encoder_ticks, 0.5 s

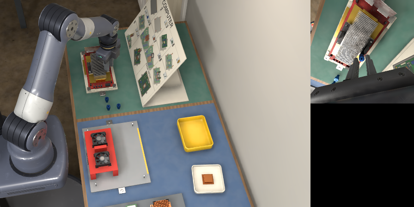R joints -49 44 81 0 55 -91, 384 370 878, 0 0 -100, 65 76 0, 20. Torso joints 484. Base. Camera 236 -845 2269, 17 57 -80, 98 -21 6
1494,2553,2967,2050,2673,1017,20,484,0,0,2048

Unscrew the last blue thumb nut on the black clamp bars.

1490,2548,2978,2051,2667,1788,20,484,0,0,2048
